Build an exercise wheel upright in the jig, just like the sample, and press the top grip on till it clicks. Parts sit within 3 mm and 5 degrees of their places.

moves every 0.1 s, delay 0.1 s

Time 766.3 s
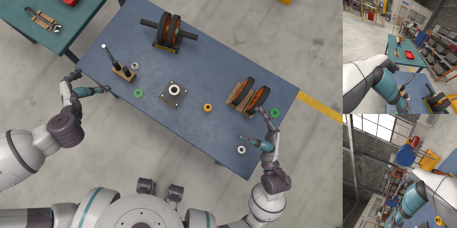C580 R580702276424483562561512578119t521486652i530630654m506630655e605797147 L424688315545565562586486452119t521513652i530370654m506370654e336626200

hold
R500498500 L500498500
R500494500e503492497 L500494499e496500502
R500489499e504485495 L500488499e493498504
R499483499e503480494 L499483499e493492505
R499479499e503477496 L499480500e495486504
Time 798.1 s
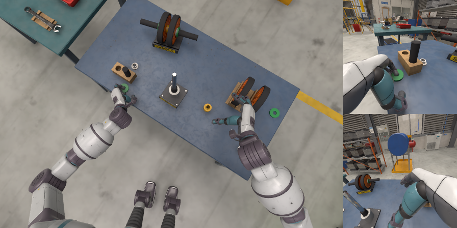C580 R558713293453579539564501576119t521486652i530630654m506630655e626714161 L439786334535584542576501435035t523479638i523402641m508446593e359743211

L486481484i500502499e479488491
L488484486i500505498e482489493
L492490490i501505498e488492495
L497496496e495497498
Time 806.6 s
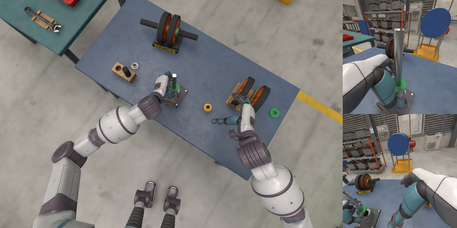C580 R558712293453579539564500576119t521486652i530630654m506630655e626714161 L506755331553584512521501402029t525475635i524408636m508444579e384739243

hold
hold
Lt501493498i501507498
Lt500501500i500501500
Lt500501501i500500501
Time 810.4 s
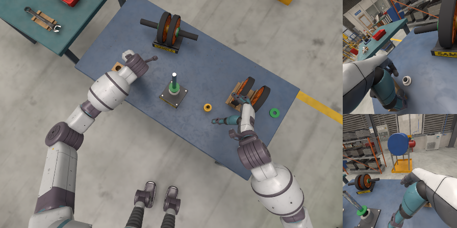C580 R558713293453579539564501576119t521486652i530630654m506630655e626714162 L448771369498600495560498420028t524475633i525408635m508446593e386721263

L492506510499497505500
L497503504
hold
hold
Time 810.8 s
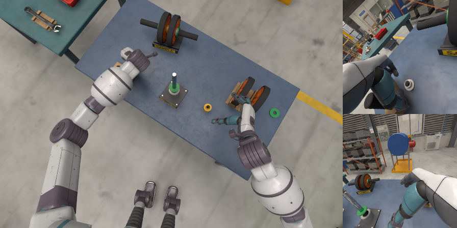C580 R558712293453579539564500576119t521486652i530630654m506630655e626714162 L445774373492599493563499422028t524475633i525408635m508446593e391719266

hold
L502506502
L504511503
L506517504
L505519504
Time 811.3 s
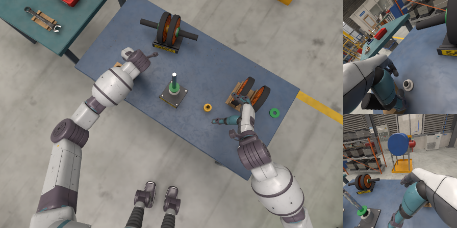C580 R558712293453579539564500576119t521486652i530630654m506630655e626714162 L446776373492599493563500422028t524475633i525408635m508446593e393719266

L504520503
L501518501
L500514500
L500511499
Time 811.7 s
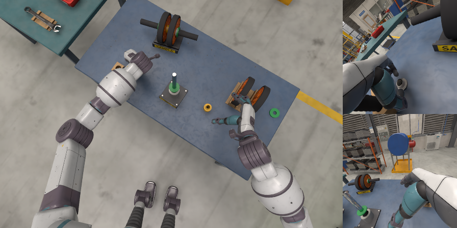C580 R558712293453579539564500576119t521486652i530630654m506630655e626714162 L447783375492599493563500422028t524475633i525408635m508446593e397721266

L500507499
L500505500t500498500i500502500
L500503500t500495500i500505500
L500503500
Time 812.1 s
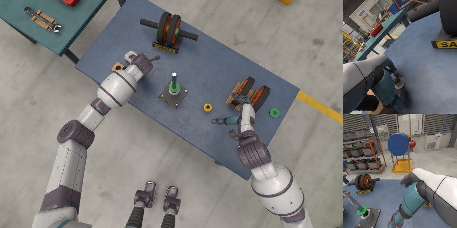C580 R558712293453579539564500576119t521486652i530630654m506630655e626714162 L447787374492599493563500422028t524475633i525408635m508446593e397722265

Lt500496500i500505500e498498501
Lt500497500i500505500
Li500505500
Lt500500499i500502499
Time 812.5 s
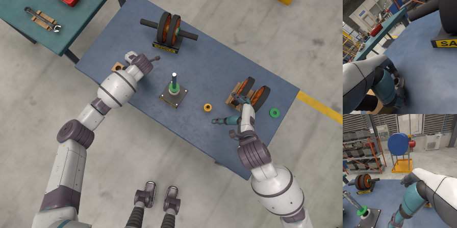C580 R558712293453579539564500576119t521486652i530630654m506630655e626714162 L447787374492599493563500422020t524470634i525414635m508446593e397722265

Lt501497498i501504498m500500497
Lm500501496
Lt501494499i501505499
Lt500494498i501507498m500500496
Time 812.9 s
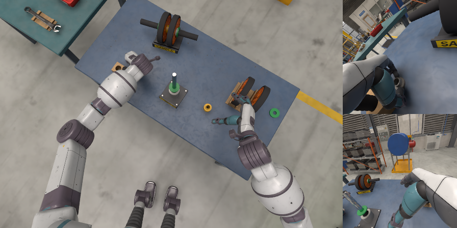C580 R558712293453579539564500576119t521486652i530630654m506630655e626714162 L447787374492599493563500422020t524470633i526415635m508446591e397722265

Lt500493498
L500497500i501508498m500500497
L501492500t500492497m500499497
L505488502t500491497i501509497
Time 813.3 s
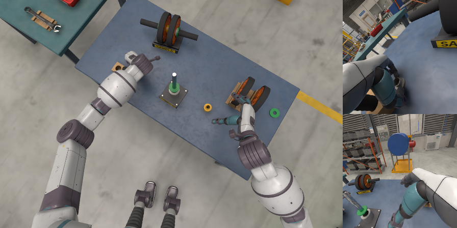C580 R558712293453579539564500576119t521486652i530630654m506630655e626714162 L447787374492599493563500422019t524470634i526415635m508446587e397722265

L512488504
L523492507t501490497i502511496m500500498
L533496510
L538500512t501488496i502512496m500500498
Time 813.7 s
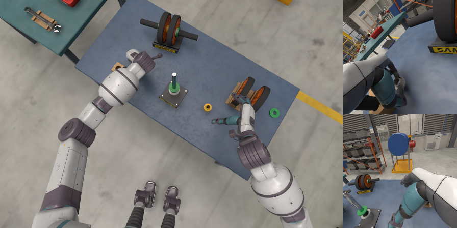C580 R558712293453579539564500576119t521486652i530630654m506630655e626714162 L452783376492599493563500422020t524470634i525416636m508445584e401721268

L537502512
L527506508t501487495i502513495m500500498
L516511504
L505511502e508499501
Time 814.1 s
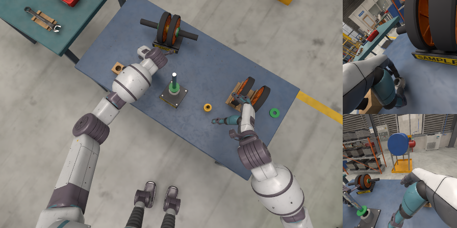C580 R558713293453579539564500576119t521486652i530630654m506630655e626714162 L466784380492599493563499422019t524470634i526416636m508445582e416718272

L502509501t501485495i502514494m500499498e502499500
L499504501e499499500
hold
hold
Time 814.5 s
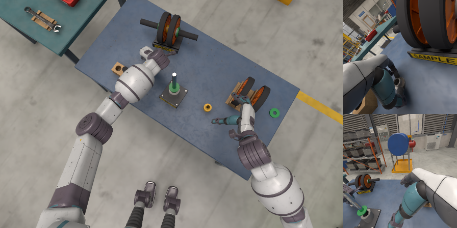C580 R558712293453579539564500576119t521486652i530630654m506630655e626714162 L468787381492599493563500422020t524470634i526416636m508444580e419718272

hold
Lt501488496i502511496
Lt500496499i500504499
Lt500501500i500499500
hold
Lt500501500i500498500
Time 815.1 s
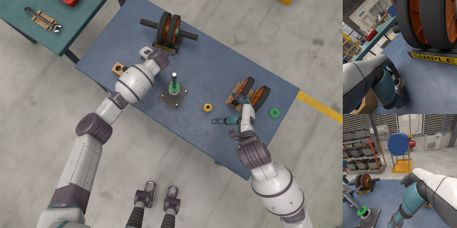C580 R558712293453579539564500576119t521486652i530630654m506630655e626714161 L468787381492599493563500422020t524470634i526416636m508444579e418718272

Lt500502500
Lt500504500i499496500
Lt500507501i499493500m500501504
Lt500504500m500501508
Lt500502499i499496499m500502509
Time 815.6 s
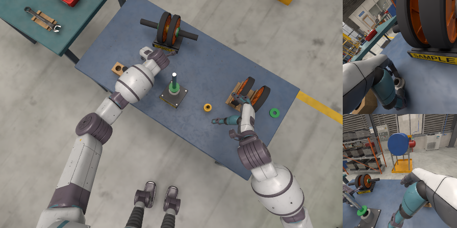C580 R558712293453579539564500576119t521486652i530630654m506630655e626714162 L467787381492599493563500422027t524475634i525411636m508444580e418718272

Lm500500507
Lm500500506
hold
hold
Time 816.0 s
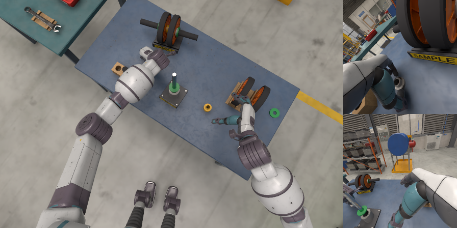C580 R558712293453579539564500576119t521486652i530630654m506630655e626714162 L467787381492599493563500422030t524477634i524407635m508446590e418718272

L500500500501500500500m500500501
L500498499502499499500
L499496499504498497500
L498494498507495495500
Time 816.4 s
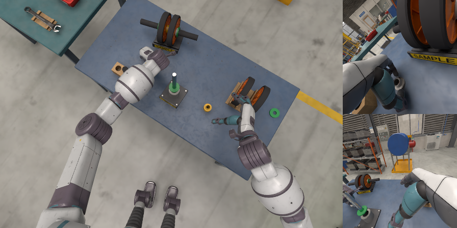C580 R558712293453579539564500576119t521486652i530630654m506630655e626714161 L468787381493600495563501422030t524477633i524407635m508446593e418718271

L498493497509493493500
L499494496511492491500
L497495496512492490500
L497496494513491490500
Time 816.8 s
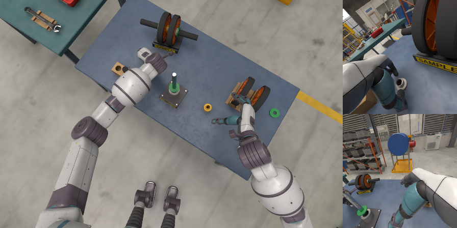C580 R558712293453579539564500577119t521486652i530630654m506630655e626714161 L467784380502600506570503429030t524477633i524407635m508446593e411723268

L497496494513490490500
L498497494513491489500
L498498494513491489500
L497498494513491490500e487513484
